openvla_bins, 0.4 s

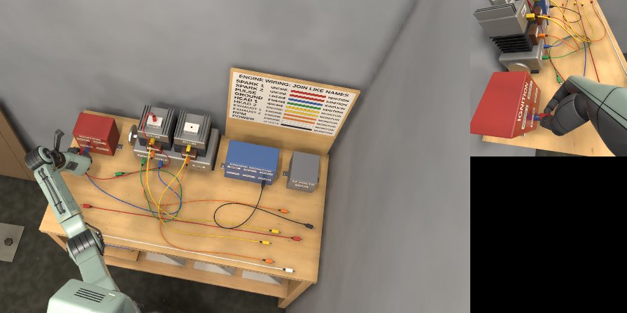R -601 -15 1796, -22 -31 93, 78 51 36, 0, tips 20 42 149, 22 68 151, 8 54 76, -14 52 68. Base. Camera 1746, 6 -44 -90

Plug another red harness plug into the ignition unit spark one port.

128 124 129 128 128 128 0 125 113 136 124 143 138 128 129 126 128 129 126 128 128 128
